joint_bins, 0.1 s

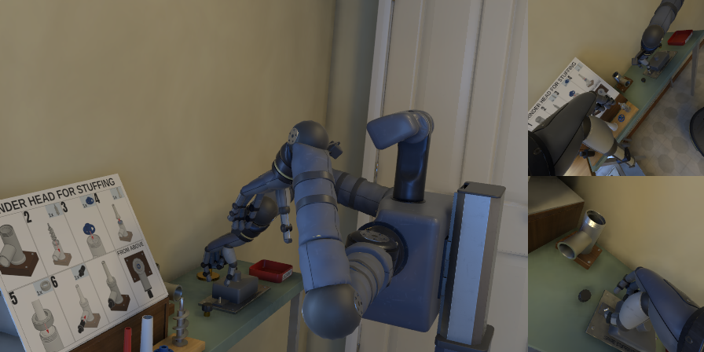R joints 101 7 -98 104 -118 85 -81, 493 78 83, 0 1 -100, 100 1 0, 22, tips 16 21 124, 15 73 125, 6 43 72, -10 41 62, -22 41 55. L joints 98 97 -31 127 123 -105 24, 250 350 317, 0 0 -100, -94 34 0, 96, tips 15 12 123, 21 -106 124, 4 -106 125, -13 -107 122, -28 -104 102. Torso joints 618. Base. Camera -261 1520 669, 40 -90 -19, -91 -42 7

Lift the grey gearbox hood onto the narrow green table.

131 141 129 138 130 128 125 59 128 128 128 128 128 128 128 128 128 128 128 129 128 128 128 128 128 128 128 128 128 128 255 128 128 128 128 128 128 128 128 128 128 128 128 128 128 128 128 128 128 128
